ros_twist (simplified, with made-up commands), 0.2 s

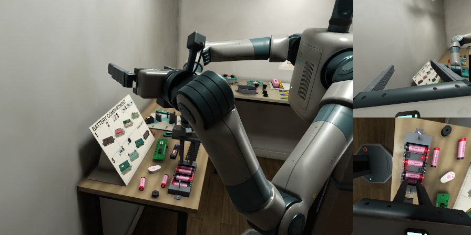R 526 -4 904, 0 0 -100, 99 -14 0, 30. L 644 349 1397, 56 -83 -7, -83 -55 -13, 128. Camera 519 934 1556, 6 -90 -42, -100 -8 4

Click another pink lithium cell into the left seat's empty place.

right_twist: {linear: {x: 0.098, y: 0.048, z: 0.120}, angular: {x: 0.31, y: -0.03, z: 0.13}}
right_gripper: {position: 0.030}
left_twist: {linear: {x: -0.009, y: -0.001, z: 0.004}, angular: {x: 0.00, y: 0.00, z: 0.00}}
left_gripper: {position: 0.128}
